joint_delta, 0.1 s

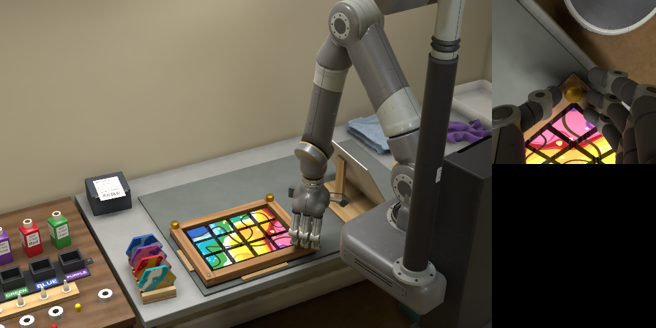R joints 2 33 3 137 -15 10 -110, 409 8 67, 1 0 -100, -50 87 0, 31, tips 0 -28 176, 30 26 178, 0 26 178, -30 25 178. Torso joints 838. Base. Camera -825 1214 1363, 67 -53 -52, -63 -78 -1

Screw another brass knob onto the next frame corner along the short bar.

R538501538501381506331499t500499501i500500500m500500500r500500500 B500500500
